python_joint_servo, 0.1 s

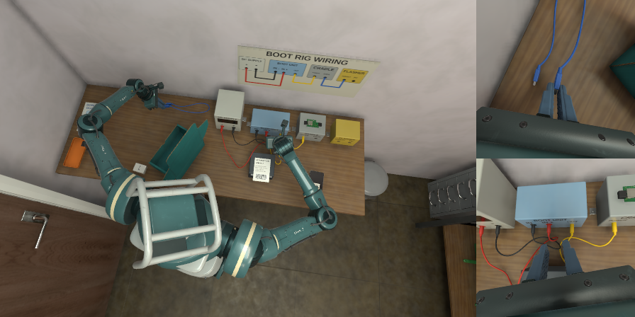R joints 67 46 -67 104 -120 70 28, 554 -163 164, 48 24 -84, 45 -89 1, 25. L joints 92 60 -118 64 -55 57 -70, 535 438 66, 18 -31 -93, -88 -48 -1, 8. Torso joints 457. Base. Camera 39 -193 1322, 29 12 -95, 40 -92 0
right.servo_j([1.161, 0.806, -1.173, 1.821, -2.088, 1.226, 0.490])
right.gripper.move(0.025)
left.servo_j([1.598, 1.045, -2.064, 1.117, -0.968, 0.997, -1.226])
left.gripper.move(0.008)
torso.move(0.457)
base.move(0.000, 0.000, 0.000)

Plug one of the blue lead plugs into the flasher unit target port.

right.servo_j([1.162, 0.807, -1.172, 1.821, -2.087, 1.227, 0.490])
left.servo_j([1.777, 1.130, -2.108, 1.246, -0.991, 1.037, -1.084])
left.gripper.move(0.000)
